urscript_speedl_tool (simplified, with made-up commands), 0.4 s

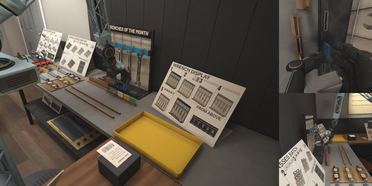R -104 503 1052, 29 89 35, 58 -45 68, 14, tips 0 -11 175, 30 27 179, 0 26 179, -30 27 179. Camera 1437, 1 48 88, 100 -3 0

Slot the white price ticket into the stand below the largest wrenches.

speedl(in_tool([-0.077, -0.116, -0.067, 0.05, -0.01, -0.01]), a=5)
rq_move(231)
set_thumb([0.000, 0.000, 0.000])
set_index([0.000, 0.000, 0.000])
set_middle([0.000, 0.000, 0.000])
set_ring([0.000, 0.000, 0.000])
